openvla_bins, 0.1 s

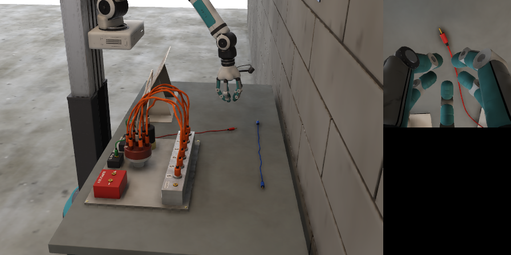R 172 -135 1883, 10 91 39, -85 28 -45, 30, tips 0 -23 146, 22 -7 147, 14 18 146, -13 18 147, -22 -7 147. Base. Camera 832, 0 -91 -42

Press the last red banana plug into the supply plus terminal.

130 144 137 134 138 133 49 128 128 128 128 128 128 128 128 128 128 128 128 128 128 128 128 128 128
